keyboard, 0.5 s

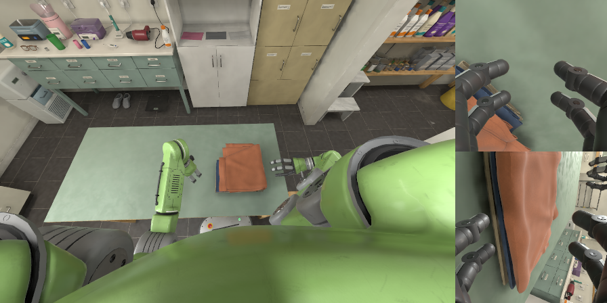R 252 763 283, -90 44 -2, -44 -90 -1, 82, tips 18 -49 146, 18 49 147, -18 49 147, -18 -49 147. L -187 736 248, -1 100 0, -78 0 63, 44, tips 18 30 147, 18 -30 147, -18 -30 146, -18 30 146. Base. Head -12 63. Camera 868, 0 89 45, 100 0 0

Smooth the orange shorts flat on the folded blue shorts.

R> d14 f14 s26 j7 x2 thumb 0 1 0
